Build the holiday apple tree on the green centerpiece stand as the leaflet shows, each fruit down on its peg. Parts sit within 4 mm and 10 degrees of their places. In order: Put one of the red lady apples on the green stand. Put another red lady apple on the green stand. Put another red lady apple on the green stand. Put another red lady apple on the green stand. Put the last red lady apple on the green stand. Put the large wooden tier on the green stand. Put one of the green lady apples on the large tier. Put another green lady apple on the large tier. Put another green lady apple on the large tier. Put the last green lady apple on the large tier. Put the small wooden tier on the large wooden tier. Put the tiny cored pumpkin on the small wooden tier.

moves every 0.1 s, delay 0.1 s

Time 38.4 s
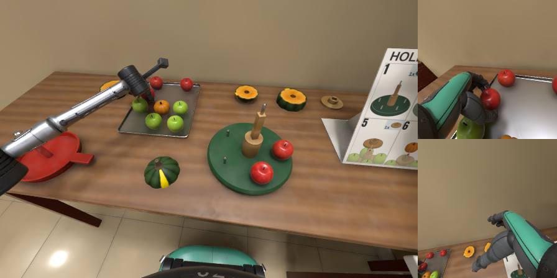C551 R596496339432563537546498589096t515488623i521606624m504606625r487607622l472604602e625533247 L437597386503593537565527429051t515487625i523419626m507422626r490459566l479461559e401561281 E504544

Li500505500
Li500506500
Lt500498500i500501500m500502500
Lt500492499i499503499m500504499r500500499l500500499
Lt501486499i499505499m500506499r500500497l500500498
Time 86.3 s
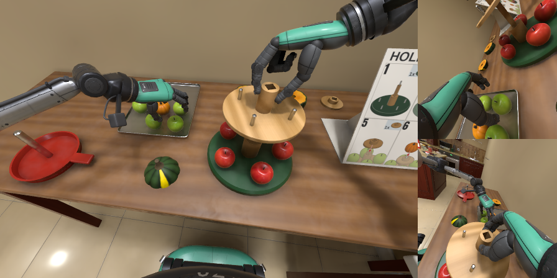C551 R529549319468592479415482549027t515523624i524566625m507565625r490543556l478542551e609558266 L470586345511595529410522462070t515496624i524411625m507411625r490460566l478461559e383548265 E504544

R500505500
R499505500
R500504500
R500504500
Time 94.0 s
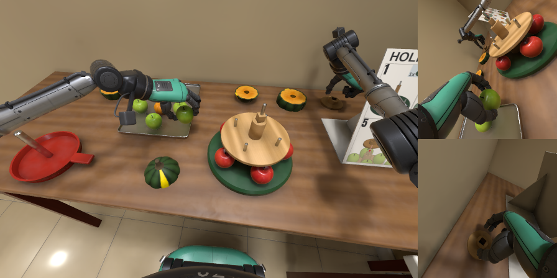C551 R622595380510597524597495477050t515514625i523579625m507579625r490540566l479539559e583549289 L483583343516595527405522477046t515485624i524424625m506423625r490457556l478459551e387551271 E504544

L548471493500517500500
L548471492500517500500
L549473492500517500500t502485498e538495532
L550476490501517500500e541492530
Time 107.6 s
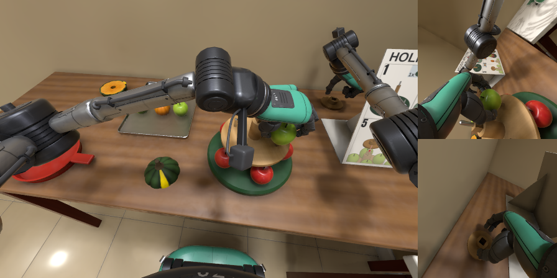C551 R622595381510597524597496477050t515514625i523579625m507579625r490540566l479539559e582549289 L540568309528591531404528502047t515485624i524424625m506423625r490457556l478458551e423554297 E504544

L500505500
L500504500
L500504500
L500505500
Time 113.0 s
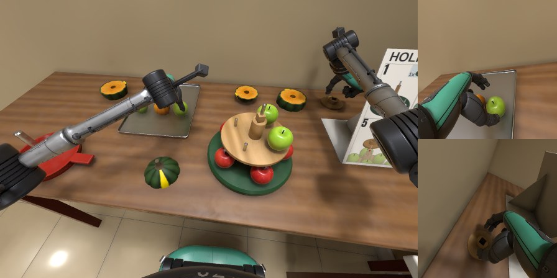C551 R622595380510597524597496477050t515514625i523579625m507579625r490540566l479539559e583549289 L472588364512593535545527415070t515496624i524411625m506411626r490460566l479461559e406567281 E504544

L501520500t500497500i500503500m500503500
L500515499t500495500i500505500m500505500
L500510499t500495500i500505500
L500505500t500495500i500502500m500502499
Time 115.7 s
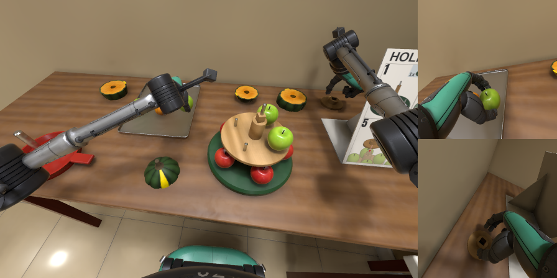C551 R622595380510597524597495477050t515514625i523579625m507579625r490540566l479539559e583549289 L480585358515593534537527411046t515484624i524423625m506422625r490458557l478459552e407567282 E504544

L535466470500513500500e511494511
L535467469500514500500e512493512
L535470467499515500500e514494513
L536474466499515500500e517495513
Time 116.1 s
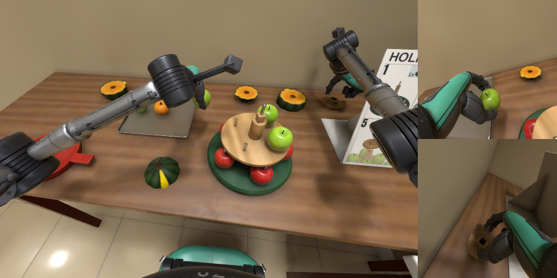C551 R622595381510597524597496477050t515514625i523579625m507579625r490540566l479539559e582549289 L495570345521593531519527406046t515484624i524423625m506422625r490458556l478458551e411564287 E504544

L537479466500515500500e519496512
L534486468500514500500
L529492471500512499500
L521497479500509499500
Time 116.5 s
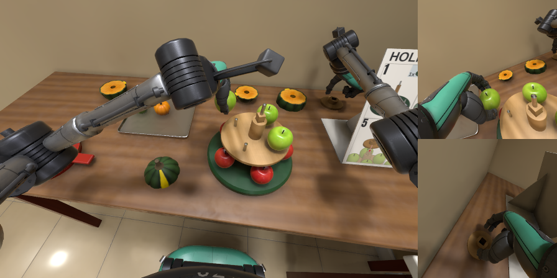C551 R622595380510597524597496477050t515514625i523579625m507579625r490540566l479539559e582549289 L511563331527593525499527404046t515484624i524423625m506422625r490458556l478458551e419562292 E504544

L514500487500506500500
L507501494499503500500
hold
hold
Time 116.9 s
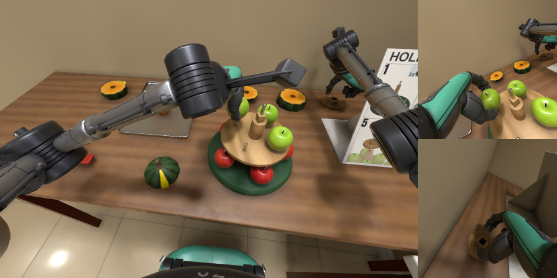C551 R622595380510597524597496477050t515514625i523579625m507579625r490540566l479539559e582549289 L516563326529593523492526404046t515484624i524423625m506422625r490458556l478458551e423563293 E504544

hold
L500500500
L501502500
L501504500
L501505500
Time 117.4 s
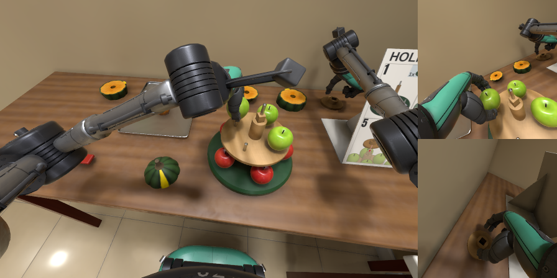C551 R622595380510597524597496477050t515514625i523579625m507579625r490540566l479539559e583549289 L516563326529593523492526404046t515484624i524423625m506422625r490458556l478458551e423564293 E504544

L501505500
L500505500
L500504500
L500504499
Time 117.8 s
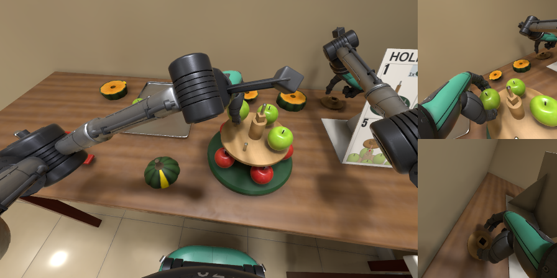C551 R622595380510597524597496477050t515514625i523579625m507579625r490540566l479539559e583549289 L517566326529593523492526404046t515484624i524423625m506422625r490458556l478458551e423565292 E504544

L500505499
L500505499
L500505500
L500505500
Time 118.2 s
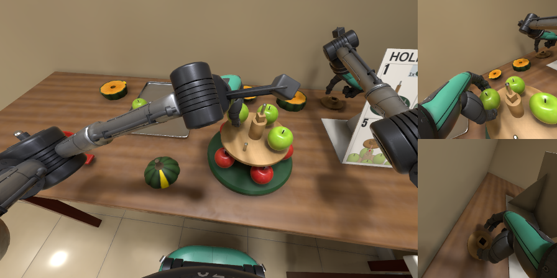C551 R622595380510597524597496477050t515514625i523579625m507579625r490540566l479539559e583549289 L517568326529593523492526404046t515484624i524423625m506422625r490458556l478458551e422566291 E504544

L500505500
L500505500
L500505499
L500505499
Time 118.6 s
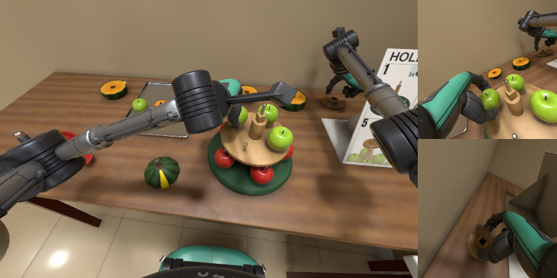C551 R622595380510597524597496477050t515514625i523579625m507579625r490540566l479539559e583549289 L517570327529593523492526404046t515484624i524423625m506422625r490458556l478458551e422567290 E504544

L500505500
L499504500
L499503500
hold
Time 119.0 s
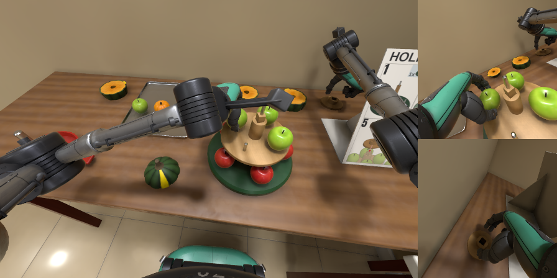C551 R622595380510597524597496477050t515514625i523579625m507579625r490540566l479539559e583549289 L517572326529593523492526404046t515484624i524423625m506422625r490458556l478458551e421568290 E504544

hold
L500500500t500489499i500505500m500506499
L500499500t500496500i500502500m500502500
Lt500501500i500499500m500499500e499496502
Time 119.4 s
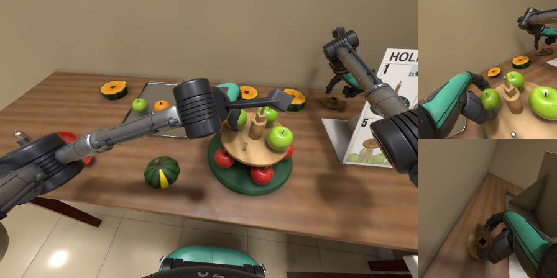C551 R622595380510597524597496477050t515514625i523579625m507579625r490540566l479539559e583549289 L517572326529593523492526404047t515484625i524423626m506422626r490458556l478458551e421568290 E504544

L500499499t500501500m500499500
L500498500t500502500i500498500m500498500
L500497500t500502500i500498500m500498500
L500493500t500505500i500495500m500495500r500501501l500501501
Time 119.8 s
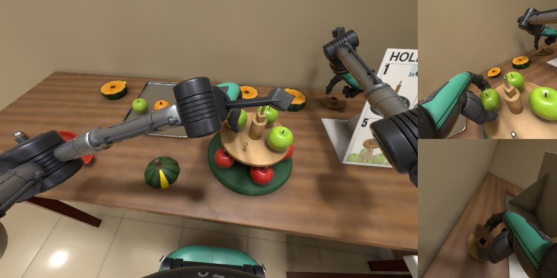C551 R622595380510597524597496477050t515514625i523579625m507579625r490540566l479539559e583549289 L517572326529593523492526404051t515487625i524421626m506420626r490458556l478458551e421567290 E504544

L499488500t500502500i500497500m500498500r500502502
L493485502501501501500t500506500i500493500m500494500r500501506l501502505
L486485506502503502500t500506500i500493500m500494500r500501505l501500504
L474490512504504504500l501501503
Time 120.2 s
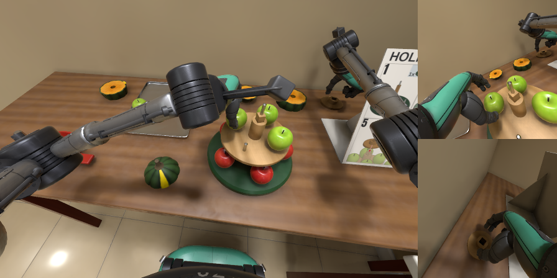C551 R622595380510597524597496477050t515514625i523579625m507579625r490540566l479539559e582549289 L515567327529593523490527404063t515492625i524414626m506414626r490459560l478460554e421565291 E504544

L463497517505506506500r500500502l500500502
L454505521505508507500r500500502
L448512525506509508500r500500502l500500502e446485467
L446515527506509508500r500500502e449481463
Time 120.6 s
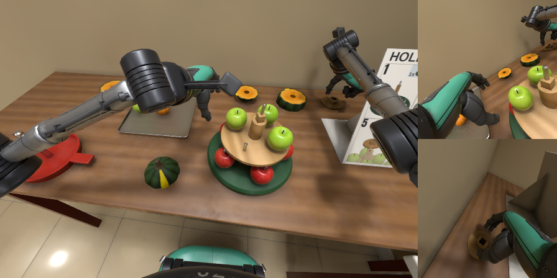C551 R622595380510597524597496477050t515514625i523579625m507579625r490540566l479539559e583549289 L498567335523594527478532408070t515495625i524411626m506411626r490460563l478460557e406561285 E504544

L447515527506509509500r500500502l501500502e458480464
L448515528505509509500e466480467
L448516528504509509500r500500501e473480471
L447515529504509509500l500501501
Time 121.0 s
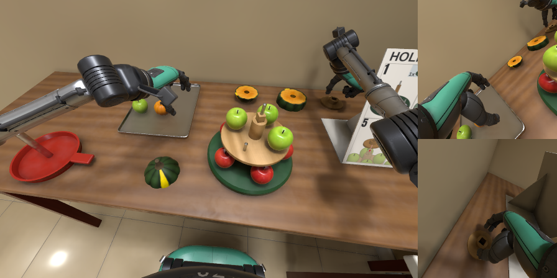C551 R622594380510597524597496477050t515514625i523579625m507579625r490540566l479539559e583549289 L475574347514594532461535415070t515496625i524411626m506411626r490460566l479460559e387553270 E504544

L447515529504509510500
L447515529504509510500
L448514528503509510500
L453512525502508510500
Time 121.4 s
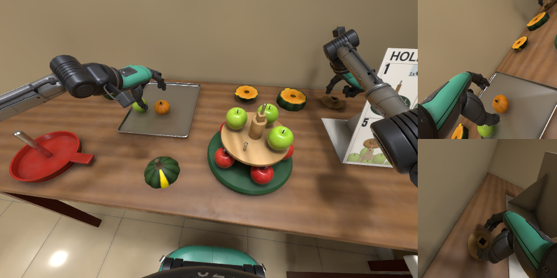C551 R622594380510597524597496477050t515514625i523579625m507579625r490540566l479539559e583549289 L451580360505593535445532423070t515496625i524411626m506411626r490460566l478461560e380546261 E504544

L460510521502507508500
L471507514502505506500
L481504509501503504500
L491502504
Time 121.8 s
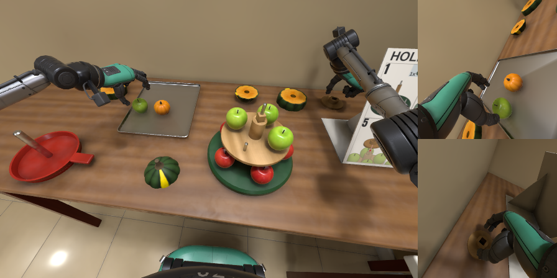C551 R622594380510597524597496477050t515514625i523579625m507579625r490540566l479539559e583549289 L436584367498593537435527429070t515496625i524411626m506411626r490460566l478461560e379544260 E504544

hold
hold
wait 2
L499503500
L499507499
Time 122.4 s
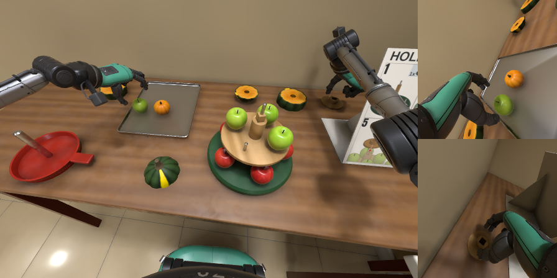C551 R622594380510597524597496477050t515514625i523579625m507579625r490540566l479539559e583549289 L434584368498593537434527429070t515496625i524411626m506411626r490460566l478461560e380544260 E504544

L499513499
L499518499
L500520499
L500520499t500499500i500502500m500503500
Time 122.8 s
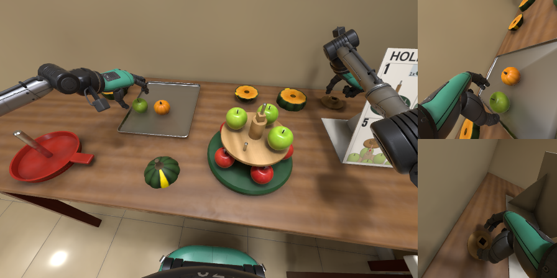C551 R622594380510597524597496477050t515514625i523579625m507579625r490540566l479539559e583549289 L434590368498593537434527429070t515496625i524411626m506411626r490460566l478461560e380546260 E504544

L500516500t500496500i500504500m500505500
L500511500
L500505500t500496500i500504500
Lt500498500i500501500m500502500
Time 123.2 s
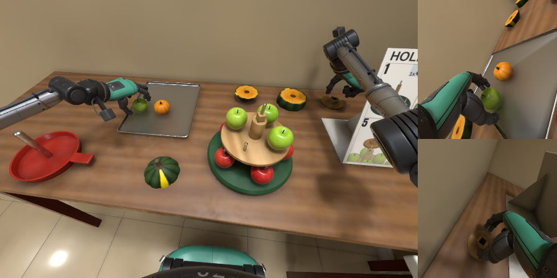C551 R622594380510597524597496477050t515514625i523579625m507579625r490540566l479539559e583549289 L434597368498593537434527429063t515493625i524414626m506415626r490460566l478461560e380548260 E504544

Lt500493500i499503500m500504499r500500498l501499498
Lt500497500i500504500m500503500r501500500l501500500
Lt500496500i500504500m500505500r500500501
L500500499t499497500i500504500m500505500r500500501l500500501
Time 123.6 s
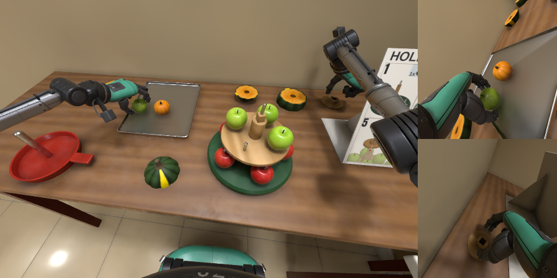C551 R622594380510597524597496477050t515514625i523579625m507579625r490540566l479539559e583549289 L434597368498593537434527429054t516487625i523418626m506419625r490460565l479461559e380548260 E504544

Lt499496500i500505500m500505500
Lt500501500i500505500m500499500
Lt500499500i500501500m500501500
Lt501493499i500502499m500504499r500500499l500500499
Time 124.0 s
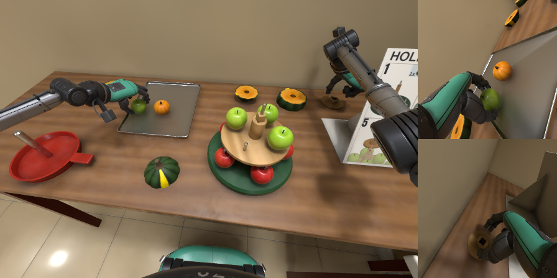C551 R622594380510597524597496477050t515514625i523579625m507579625r490540566l479539559e583549289 L434597368498593537434527429050t515486625i524422626m506422626r490460566l479461560e380548260 E504544

Lt501486498i499505499m500507498r500500497l500500497
Lt501485498i499506499m500507498l501500497
Li499506499r500500497
Lt501485498i499508499m500508498r500500497l501499497
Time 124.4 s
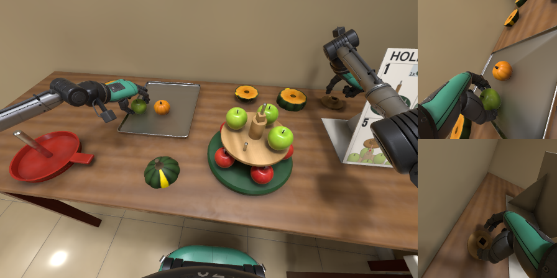C551 R622594380510597524597496477050t515514625i523579625m507579625r490540566l479539559e583549289 L434597368498593537434527429047t515484624i524422625m506423625r490460564l479461557e380548260 E504544

hold
Lr500500497l500500498
L500498500r500499497l500500498
L500494500
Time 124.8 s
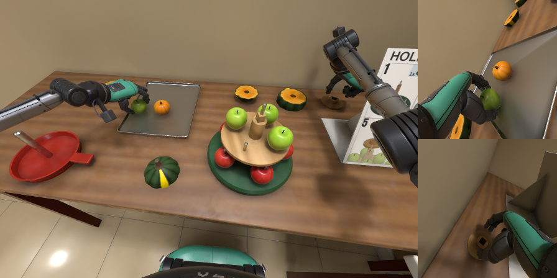C551 R622594380510597524597496477050t515514625i523579625m507579625r490540566l479539559e583549289 L434597368498593537434527429047t515485624i523423625m506423625r490460560l479460554e380548260 E504544

L502489499500501501500t500485498r500499498l500499498
L507483494500503501500
L514479489500505500500
L522477482500507500500r499499499l500499499
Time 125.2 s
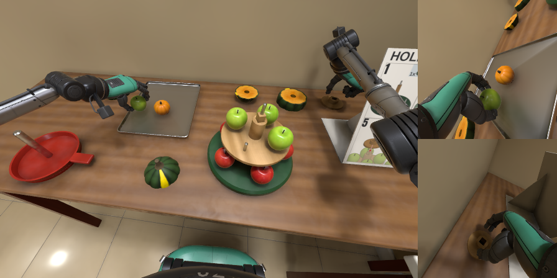C551 R622594380510597524597495477050t515514625i523579625m507579625r490540566l479539559e583549289 L436592366498593537432526431047t515485624i523423625m506423625r490459557l479459552e380547259 E504544

L530476476500510500500
L535476471500512500500
L539478468500514500500r500499499e498492498
L540480466500515499500e499493500
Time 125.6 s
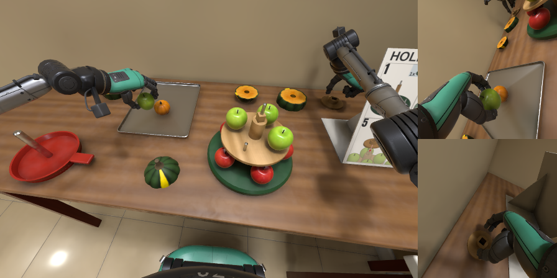C551 R622594380510597524597496477050t515514625i523579625m507579625r490540566l479539559e583549289 L449582356503593538422526443047t515485624i523423625m506423625r490458557l478458551e378544258 E504544

L540480466499515499500e500496502
L539480465499515500500
L540479466500515500500
L540481466500515500500
